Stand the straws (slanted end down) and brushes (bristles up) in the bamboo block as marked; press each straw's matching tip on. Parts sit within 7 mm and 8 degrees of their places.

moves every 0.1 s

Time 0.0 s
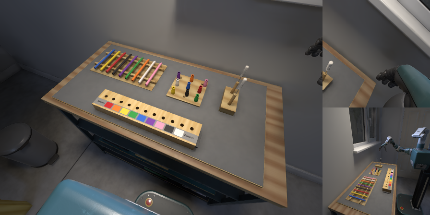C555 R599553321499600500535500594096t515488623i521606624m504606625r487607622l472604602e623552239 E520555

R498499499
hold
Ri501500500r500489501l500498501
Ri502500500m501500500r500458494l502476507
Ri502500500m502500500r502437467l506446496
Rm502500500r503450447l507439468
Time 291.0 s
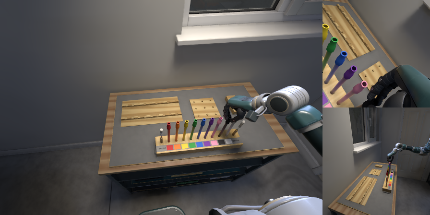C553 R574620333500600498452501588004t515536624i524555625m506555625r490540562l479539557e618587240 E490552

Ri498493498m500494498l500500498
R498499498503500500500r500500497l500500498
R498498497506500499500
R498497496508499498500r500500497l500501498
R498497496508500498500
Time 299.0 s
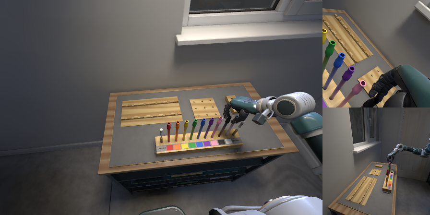C553 R575621333492600502452494588016t515531625i524563626m506563626r490541564l478540558e615592236 E490552

R497498501496500493500r500500502l501500501
R497498500497500495500r500500502
R498499500498500496500l501499501
hold
hold
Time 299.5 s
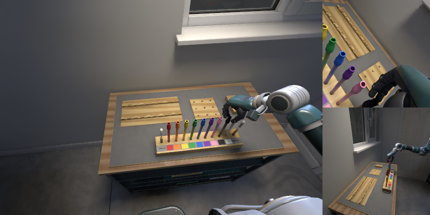C553 R574620334499600498452501588016t515531625i524563626m506563626r490540566l479539560e617587240 E490552

hold
R499499498t500505500i500494500m500494500
hold
Rt500505500i500493500m500494500
Rt500505500i500493500m500494500
Rt500501499i500496499m500498499
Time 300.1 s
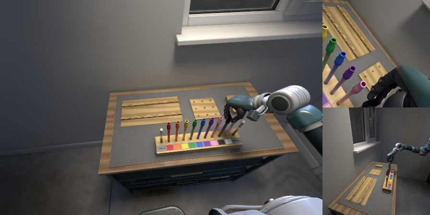C553 R574620333499600498452501588006t515535625i524556627m506557626r490540566l479539560e617588240 E490552

Rt501506498i499497498m500497498l500500499
Rt501512496i499497498m500496497r500500497l500500498
R499500499t502515495i499496498m500495497l501500497
Rt501513496i499494498m500494497r500500497
Rr500500497l501500497
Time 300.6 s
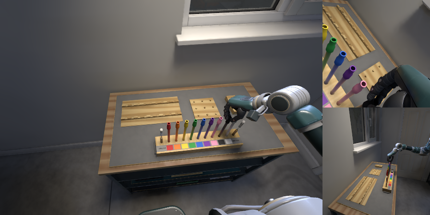C553 R574620333499600498452501588004t515537624i524555626m506557625r490540563l479539557e617588240 E490552

Rm499493497r500500497
Ri498494498r500500497l500500498
Rr500500497l500500498
R498499497503500499500
R497498496507500498500r500501497l500501498
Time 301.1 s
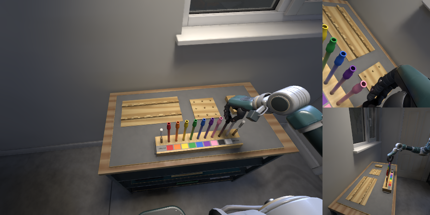C553 R574620333499600500452500588004t515537624i524555626m506556625r490540559l479539554e617588239 E490552

R497498495509500498500
R498498495508500498500
R499498496506500499500r499501499l500501499
R499499497504500499500
R499499498
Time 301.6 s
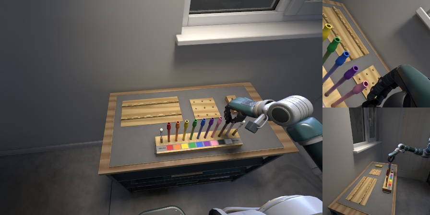C553 R574619332502599512452491587004t515537624i524555626m506556626r490542557l479541552e614593232 E490552

R499500498501500499500r500502499l500501499
R499502499
R499503499
R499502499
hold
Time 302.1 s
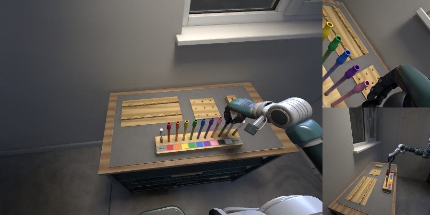C553 R574620332503599513452490587004t515537624i524555626m506556626r490543556l478542551e614594231 E490552

hold
R499501500t501506499i499497499m500496499
R499502500t500499500i500499500m500499500
Ri500501500m500501500
Rt500499500i500502500m500502500
Rt500499500i500503500m500503500
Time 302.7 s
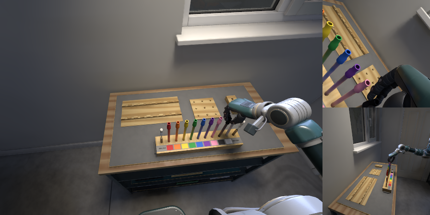C553 R574621332503599513452490587008t515535625i524557626m506558626r490543556l478542551e614594231 E490552

R498500500t500498500i500503500m500503500
Rt500495500i500506500m500504500r500498504l500499503
Rt500497500r500499503
R499500500r500498507l501498506
Ri500501500r500500504l500499504
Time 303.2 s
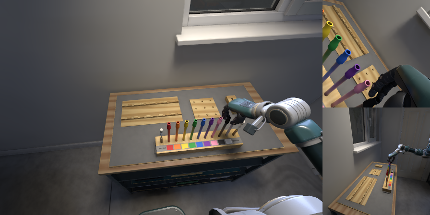C553 R574621332503599513452490587016t514531624i524563626m506563626r490541561l478540555e614594232 E490552

Rm500500499r500500504l500500503
Rr500500502l500500502
Rt500498500i500501500m500502500r500500502
R498498499i500502500
R499496499r500499501l501500501
R499489500497500502500r500499501
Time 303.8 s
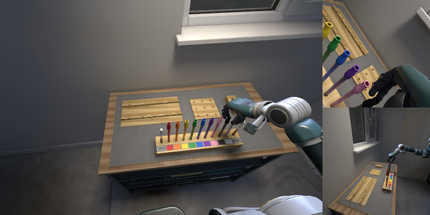C553 R574620332503599512452491587020t514530625i524565626m506564626r490541565l479539559e614594232 E490552

R501483501493500503500t501499500
R511481504491500502500r500500501l500500501
R521486506491500500500r500500501
R520499505494500499500
R513510503
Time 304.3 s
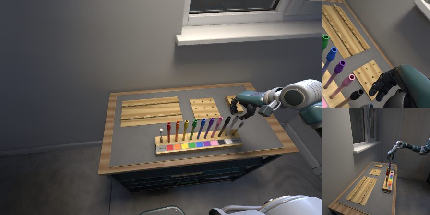C553 R581615334501600499452501588021t515529625i524565626m506564626r490541566l478539560e618586239 E490552

R505516500499500499500
R500515499
R499508499
R499502499
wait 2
Rt500503500i499496500m500496500
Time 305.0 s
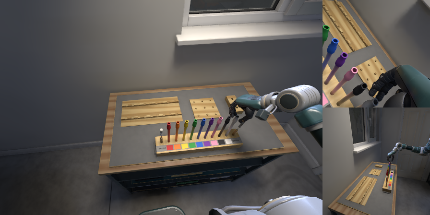C553 R582620334501600498452502588021t515529625i524565626m506564626r490541566l478539560e618587238 E490552

R500500498t500506500i499494500m500494500
Ri500493500
Rt500505500i500493500m500494500
Rt500505500i500493500m500494500
Rt500505500i500493500m500494500
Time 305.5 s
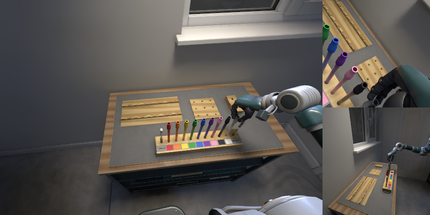C553 R582620334501600498452502588008t515535625i524557626m506557626r490541566l478539560e617587238 E490552

Rt500503499i500497499m500498499
Rt500508497i499497498m500497497r500500498l500500499
Rt501513495i498496497m500495496r500500497l501500497
Rt501514495
Rt501512496i499494498m500494497r500500497l501501497
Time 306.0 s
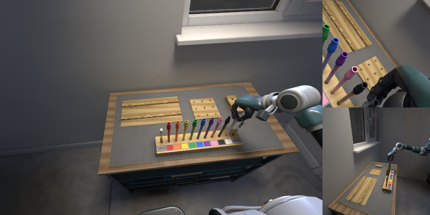C553 R582620334501600498452502588004t515537624i524555626m506557626r490540564l479539557e617587238 E490552

Rm500493497r500500497
R499499499l500500498
R501498499499500503500r500500497l500500498
R502497500499500506500e500499499
R503497500499500506500r500501497l500501498
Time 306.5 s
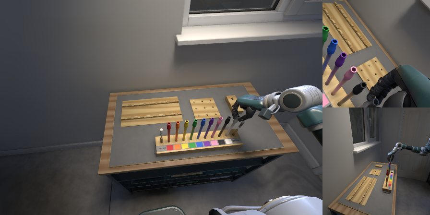C553 R583620334497600498452501588004t515537624i525554626m507557626r490540560l479540554e618587238 E490552

R502498499499500504500
R500500499499500502500r500501498l500501498
R499502499
R499502499r499501498l500501498
hold
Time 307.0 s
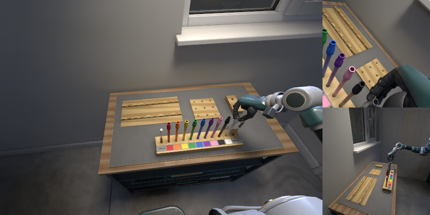C553 R583620334493600496452500588004t515537624i525554626m507557626r490542557l478542551e617588238 E490552

hold
R499500499t501508497i498496498m499495497r500501500
R499501499t500503499i499499499m500498499r500500501
Rt500499500i500501500m500501500
Rt500499500i501501500m500502500
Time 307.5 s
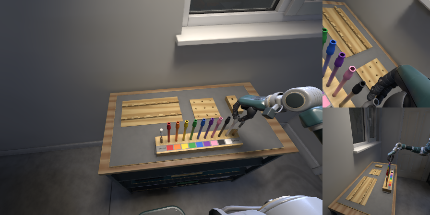C553 R584621334493600496452500588006t515535624i524555626m506558625r490542557l478542551e617588238 E490552

R498500500t500498500i500502500m500502500
Rt500498500i500502500m500503500
Rt500495500i500506500m500505500r500499501l500499501
R499499500t500497500i500506500m500504500r500500502l500498504
Rm500502500r500499506l501497504
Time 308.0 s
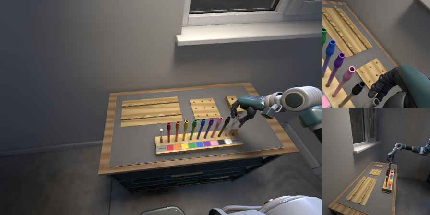C553 R583621335493600496452500588016t515531624i524562626m506563625r490542558l478540553e617588238 E490552

Ri499502500l501499505
Rr500499503
Rr500500502l500500503
Rr500500502
R499499499501500498500r500500502l500500502
R498498499501500496500r500500502
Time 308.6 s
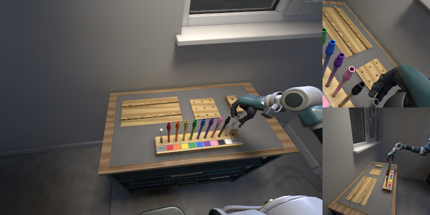C553 R583621335494600497452500588017t515531624i524563626m506563625r490541564l478539558e617587238 E490552

R498498498501500496500l501500501
R499498498501500497500
hold
hold
hold
R499500499t500504500i500495500m500495500
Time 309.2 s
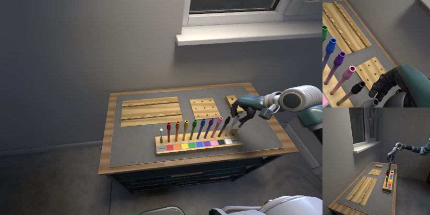C553 R583620335498600498452501588017t515531624i524563626m506563625r490541565l479539559e618587238 E490552

hold
R499500498t500504500i500494500m500495500
Rt500504500i500494500m500495500
Rt500504500i500494500m500495500
Rt500501500i500498500m500499500
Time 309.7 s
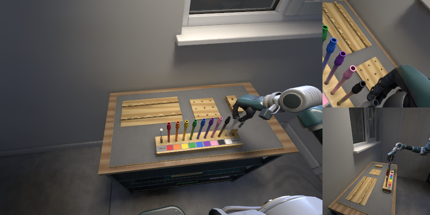C553 R583620334498600498452501588006t515535625i524555626m506556626r490541565l479539559e618587238 E490552

Rt500506498i499498498m500498498
Rt501511496i499496498m500496497r500500497l500500497
Rt501513496i499495498m499494497
Rt501511496i499494498r500500497
Rt501511496m499493497r500500497l501501498
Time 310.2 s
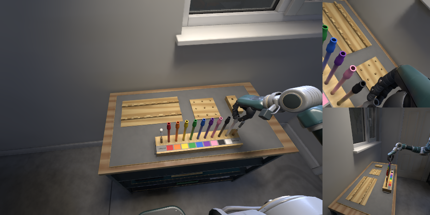C553 R583621334498600498452501588004t515537624i524555625m506556625r490541562l479539556e618587238 E490552

Rl501501498
Ri498494498r500500497l501501498
R498499499500500499500r500500497l500500498
R497498498502500497500
R495497496504500495500r500501497l500500498
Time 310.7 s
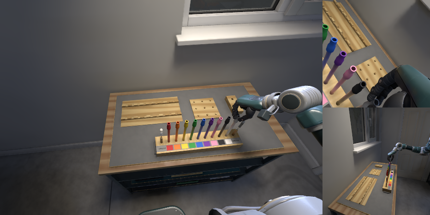C553 R583620334501600500452501588004t515536624i523554625m505556625r490540558l479540553e618587238 E490552

R495497495504500495500
R496497496503500496500
R498500498502500497500r499501499l500501499
R498503499t500508498i499496499m501496499
Rr500502499
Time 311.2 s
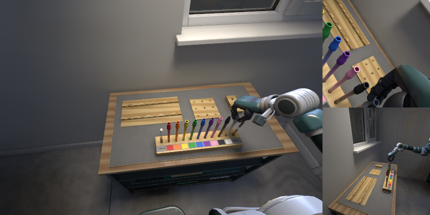C553 R582620333506600504452500588004t515536624i523554626m506556625r490542556l478541551e617588236 E490552

R499501499m500496498
hold
hold
R499500499t500505499i500498499m500497499
R499501500t500501500i500499500m500499500
Rt500499500i500501500m500501500
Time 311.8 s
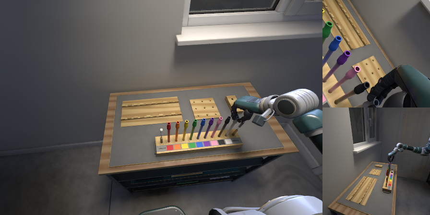C553 R582621334506600504452500588005t515535625i524554626m506556626r490543556l478541551e617588236 E490552

Rt500499500i500502500m500502500
R498500500t500498500i500503500m500503500
Rt500497500i500503500m500503500
Rt500495500i499507500m500505500r500498502l500499501
Rt500498500i500506500m500503500r500499504l501497503
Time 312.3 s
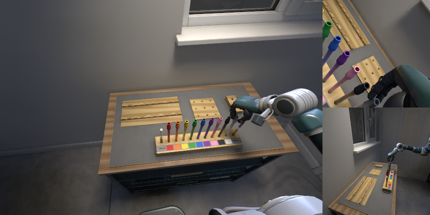C553 R582621334507600504452500588013t515532625i524559626m506561626r490543556l478541551e617588236 E490552

Ri500504500r500498507l500498505
hold
Rr499500504l500500502
R499499500499500501500r500500502l501500502
R500498500497500503500r500500502
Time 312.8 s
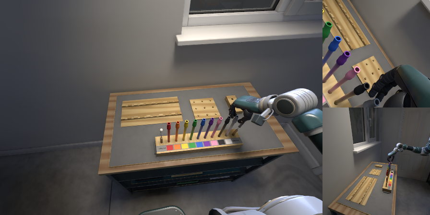C553 R582621334506600503452500588017t515531625i524563626m506562626r490541564l478539557e617588237 E490552

R501498500497500503500
R501499500498500503500r500500502l500500502
Rr500499501
R499499499499500500500
hold
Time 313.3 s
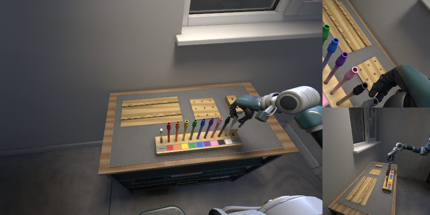C553 R582620334502600499452502588017t515531625i524563626m506562626r490540566l479539559e618587238 E490552

hold
Rt500504500i500496500m500496500
Rt500506500i500494500m500494500
Rt500506500i500493500m500494500
Rt500506500i500493500m500494500
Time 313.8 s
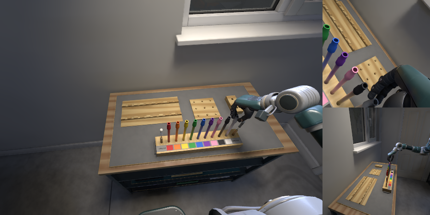C553 R582620334502600499452502588008t515535625i524558626m506558626r490540566l479539559e618587238 E490552

Rt500502499i500496499m500498499
Rt501506498m500497498
Rt501511496i499496498m500495497r500500497l500501498
Rt502514495i498495498m500494497l501500497
Rr500500497l501501497
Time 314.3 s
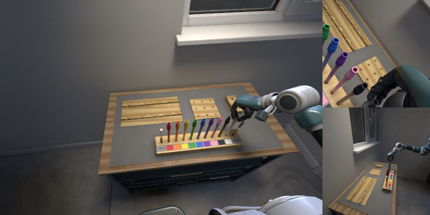C553 R582620334502600499452502588004t515537624i524556626m506556626r490540564l479540557e618587238 E490552

Rt501513496i498493498m499493497r500500497l501501498
Ri499493497r500500497l500500498
R499499498500499500500r500500497l500500498
R499499498501496499500
R499499498501492499500r500501497l500501498
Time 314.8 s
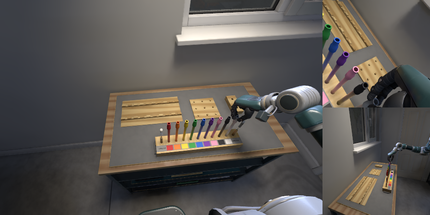C553 R582620334503600500450502586004t515537624i524555625m505556626r490540560l479540554e618587238 E490552

R499498498501488499500
R500498499502486498500
R500498498502486498500r499501499l500501498
R499498498501487498500
R499498498501491498500
